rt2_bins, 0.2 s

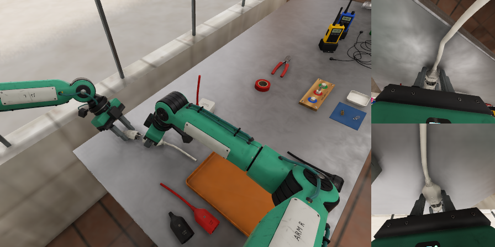R 586 -33 20, 8 47 -88, -98 19 1, 41. L 602 58 17, -10 -53 -84, 98 -20 0, 34. Camera 162 -254 622, 64 14 -76, 16 -99 -4

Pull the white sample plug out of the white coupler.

0 128 128 126 128 128 128 125 128 128 128 128 128 128 255
